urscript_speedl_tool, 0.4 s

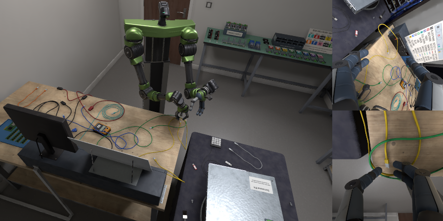R 225 1179 1098, 0 100 0, -99 0 16, 24, tips 0 -21 145, 12 20 147, -12 20 147. L 277 918 930, -33 63 -70, -70 -66 -26, 84, tips 0 51 145, 12 -50 147, -12 -50 147. Base. Camera 2107, 6 70 71, 100 -8 0

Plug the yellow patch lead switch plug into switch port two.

speedl(in_tool([0.009, -0.004, 0.055, -0.01, 0.00, -0.05]), a=5) # right
rq_move(207) # right
set_thumb([0.000, 0.000, 0.000]) # right
set_index([0.000, 0.000, 0.000]) # right
set_middle([0.000, 0.000, 0.000]) # right
speedl(in_tool([0.000, 0.000, 0.000, 0.00, 0.00, 0.00]), a=5) # left
rq_move(85) # left
set_thumb([0.000, 0.000, 0.000]) # left
set_index([0.000, 0.000, 0.000]) # left
set_middle([0.000, 0.000, 0.000]) # left
set_base([0.000, 0.000, 0.000])
